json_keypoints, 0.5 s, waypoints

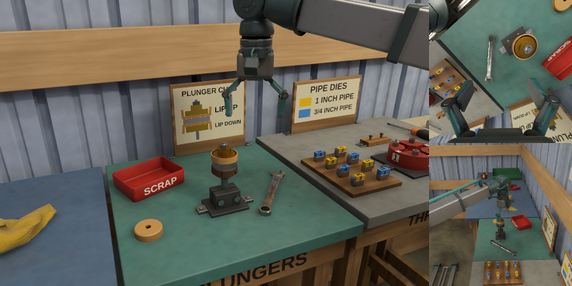R 428 -640 189, 0 0 -100, 86 -50 0, 96. Camera 743 -51 401, -33 -87 -38, -93 36 -2
{"arm": {"points": [428.0, -640.9, 308.9, 377.7, -611.3, 189.1, 477.9, -669.7, 188.7]}}

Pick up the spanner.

{"arm": {"points": [393.9, -642.2, 238.6, 362.7, -619.6, 118.8, 424.1, -664.4, 118.5]}}
